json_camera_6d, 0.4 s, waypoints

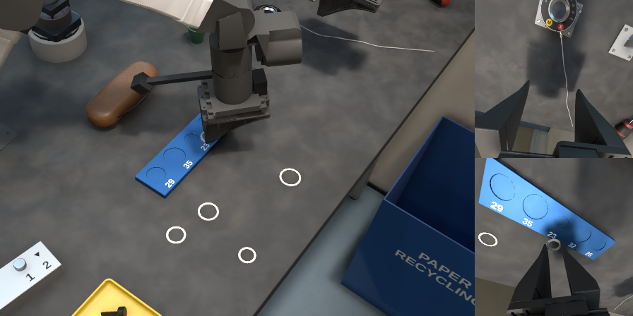R -47 -41 914, 3 58 82, -18 -80 57, 22. L 169 -290 1047, -12 59 80, 48 -67 57, 75. Camera 747, 8 -61 -79
{"right": {"position": [-0.047, -0.041, 0.914], "rotation": [-0.984, 0.159, -0.079, -0.175, -0.800, 0.574], "gripper": 0.022}, "left": {"position": [0.169, -0.290, 1.047], "rotation": [-0.867, -0.456, 0.202, 0.483, -0.667, 0.567], "gripper": 0.075}}

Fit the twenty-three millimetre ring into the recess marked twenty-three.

{"right": {"position": [-0.065, -0.040, 0.926], "rotation": [-0.981, 0.174, -0.088, -0.193, -0.802, 0.566], "gripper": 0.020}, "left": {"position": [0.169, -0.290, 1.047], "rotation": [-0.867, -0.456, 0.202, 0.483, -0.667, 0.567], "gripper": 0.075}}
